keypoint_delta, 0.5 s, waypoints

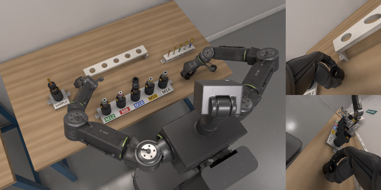R 324 1243 769, 0 100 0, -96 0 -26, 30, tips 12 16 104, 20 59 105, 5 59 105, -8 33 52, -17 33 47. L -269 1245 675, 0 100 0, 69 0 -73, 30, tips 12 -15 104, 21 -57 106, 5 -58 105, -8 -34 52, -17 -33 47. Base. Camera 1284, 4 89 45, 100 -5 0

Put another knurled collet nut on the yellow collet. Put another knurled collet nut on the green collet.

R456383481482500505515499496t501516497i499492498m500492498r500500497l500500497 L521391480485500507511500493t502484497i498510497m500505498r500500497l500499497 B500500500
